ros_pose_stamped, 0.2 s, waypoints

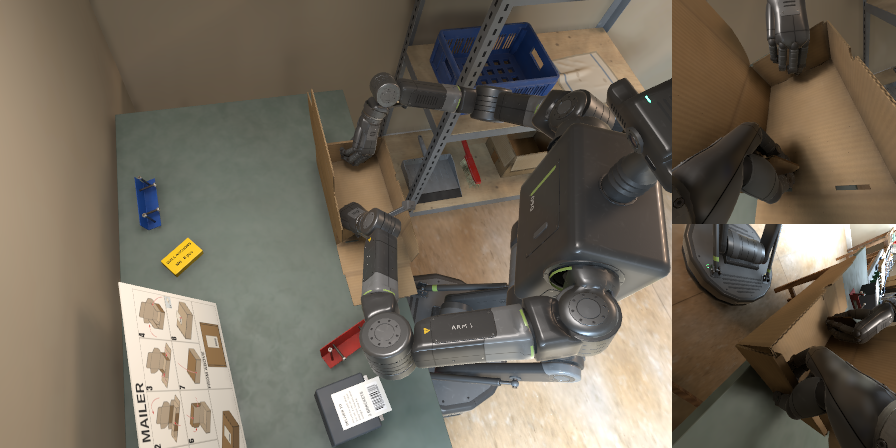R 484 -285 839, 57 -7 -82, -41 84 -35, 12, tips 17 39 124, 22 73 126, 5 60 120, -13 54 116, -23 46 105. L 411 -55 816, -8 -1 -100, -74 67 5, 0, tips 14 -32 123, 20 -44 123, 5 -45 123, -12 -46 120, -27 -48 109. Base. Camera 429 549 1960, 3 -47 -88, -97 -23 9
right_pose: {position: {x: 0.4842, y: -0.2848, z: 0.8390}, orientation: {x: -0.260, y: 0.918, z: -0.115, w: 0.277}}
right_gripper: {position: 0.0123}
right_thumb: {thumb_x: 0.0167, thumb_y: 0.0391, thumb_z: 0.1239}
right_index: {index_x: 0.0218, index_y: 0.0725, index_z: 0.1265}
right_middle: {middle_x: 0.0047, middle_y: 0.0601, middle_z: 0.1204}
right_ring: {ring_x: -0.0131, ring_y: 0.0536, ring_z: 0.1155}
right_little: {little_x: -0.0228, little_y: 0.0463, little_z: 0.1051}
left_pose: {position: {x: 0.4113, y: -0.0546, z: 0.8155}, orientation: {x: 0.404, y: -0.914, z: -0.010, w: 0.038}}
left_gripper: {position: 0.0000}
left_thumb: {thumb_x: 0.0136, thumb_y: -0.0319, thumb_z: 0.1234}
left_index: {index_x: 0.0198, index_y: -0.0438, index_z: 0.1233}
left_middle: {middle_x: 0.0053, middle_y: -0.0445, middle_z: 0.1232}
left_ring: {ring_x: -0.0118, ring_y: -0.0462, ring_z: 0.1204}
left_little: {little_x: -0.0272, little_y: -0.0481, little_z: 0.1093}
base: {forward: 0.0000, left: 0.0000, turn_left: 0.000}

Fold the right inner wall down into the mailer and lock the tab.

right_pose: {position: {x: 0.4838, y: -0.2829, z: 0.8372}, orientation: {x: -0.255, y: 0.919, z: -0.115, w: 0.276}}
right_gripper: {position: 0.0000}
right_thumb: {thumb_x: 0.0184, thumb_y: 0.0556, thumb_z: 0.1172}
right_index: {index_x: 0.0218, index_y: 0.0724, index_z: 0.1265}
right_middle: {middle_x: 0.0050, middle_y: 0.0543, middle_z: 0.1176}
right_ring: {ring_x: -0.0121, ring_y: 0.0484, ring_z: 0.1128}
right_little: {little_x: -0.0203, little_y: 0.0411, little_z: 0.1019}
left_pose: {position: {x: 0.4090, y: -0.0494, z: 0.8015}, orientation: {x: 0.408, y: -0.912, z: -0.013, w: 0.047}}
left_thumb: {thumb_x: 0.0182, thumb_y: -0.0573, thumb_z: 0.1136}
left_index: {index_x: 0.0192, index_y: -0.0316, index_z: 0.1174}
left_middle: {middle_x: 0.0050, middle_y: -0.0387, middle_z: 0.1209}
left_ring: {ring_x: -0.0118, ring_y: -0.0455, ring_z: 0.1197}
left_little: {little_x: -0.0275, little_y: -0.0481, little_z: 0.1093}
